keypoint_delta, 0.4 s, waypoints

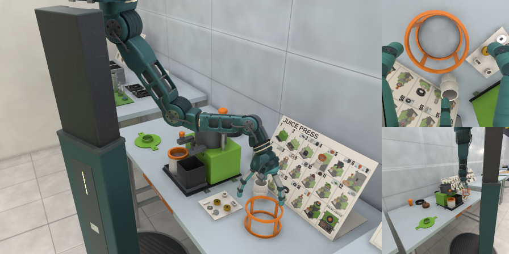R 229 727 898, -1 100 0, -67 -1 75, 143, tips 0 -80 153, 69 40 153, -69 40 153. Base. Camera 860, -1 46 89, 100 2 0

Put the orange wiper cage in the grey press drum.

R505527472506498494503503504t500500500i500500500m500500500 B500500500
